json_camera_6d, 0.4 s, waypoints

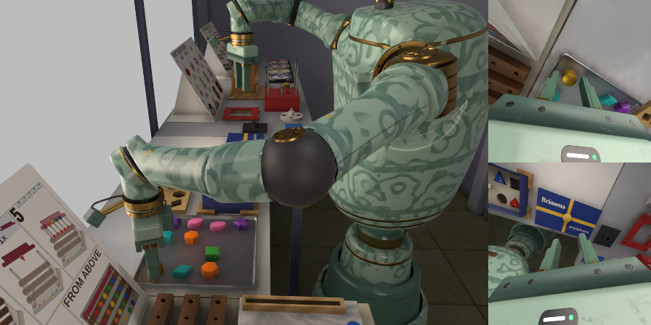R -5 -235 1169, 1 90 43, -47 -38 80, 36. L -170 189 718, 1 90 44, -29 -42 86, 40. Base. Camera 1367, -1 -90 -43
{"right": {"position": [-0.005, -0.235, 1.169], "rotation": [-0.885, 0.208, -0.418, -0.466, -0.378, 0.800], "gripper": 0.036}, "left": {"position": [-0.170, 0.189, 0.718], "rotation": [-0.958, 0.134, -0.253, -0.286, -0.416, 0.863], "gripper": 0.040}, "base": [0.000, 0.000, 0.000]}

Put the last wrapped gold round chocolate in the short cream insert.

{"right": {"position": [-0.005, -0.235, 1.169], "rotation": [-0.885, 0.208, -0.418, -0.466, -0.378, 0.800], "gripper": 0.036}, "left": {"position": [-0.170, 0.189, 0.718], "rotation": [-0.958, 0.133, -0.254, -0.286, -0.416, 0.863], "gripper": 0.029}, "base": [0.000, 0.000, 0.000]}
